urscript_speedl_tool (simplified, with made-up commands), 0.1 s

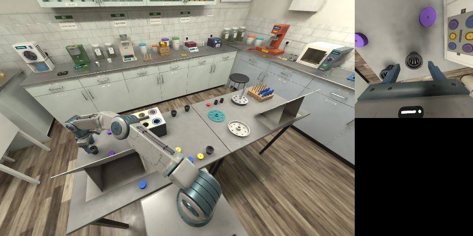R -576 692 423, -13 99 -3, 24 0 -97, 76. Base. Camera 1623, 0 71 71, 100 0 0

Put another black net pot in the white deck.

speedl(in_tool([-0.015, 0.005, 0.043, 0.00, 0.00, 0.00]), a=5)
rq_move(80)
set_base([0.000, 0.000, 0.00])
